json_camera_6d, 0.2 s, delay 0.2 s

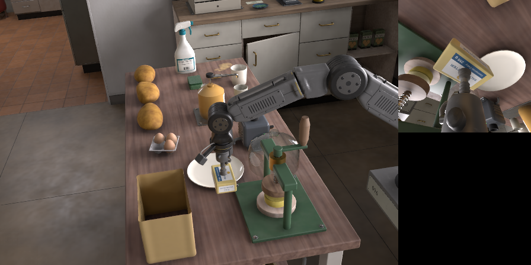R 75 126 1290, 8 85 53, -87 -21 46, 0. Camera 908, -8 -84 -53
{"arm": {"position": [0.075, 0.126, 1.290], "rotation": [-0.494, 0.493, -0.716, -0.866, -0.206, 0.456], "gripper": 0.000}}

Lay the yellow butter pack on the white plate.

{"arm": {"position": [0.062, 0.086, 1.374], "rotation": [-0.502, 0.496, -0.709, -0.862, -0.215, 0.459], "gripper": 0.000}}
